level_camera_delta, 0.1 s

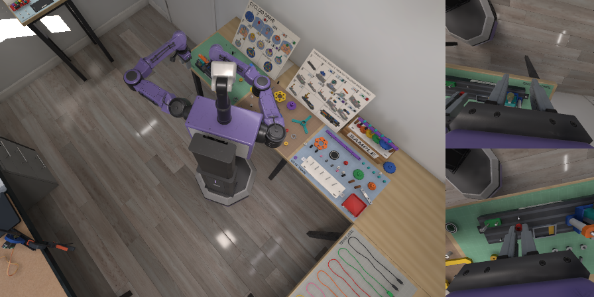R -77 1311 933, 0 100 -1, -67 0 74, 13. L -276 1252 977, 0 100 -1, -67 1 74, 45. Base. Camera 1374, -3 95 31, 100 4 0

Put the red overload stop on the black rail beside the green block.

R500517500500500500494 L500500500 B500500500
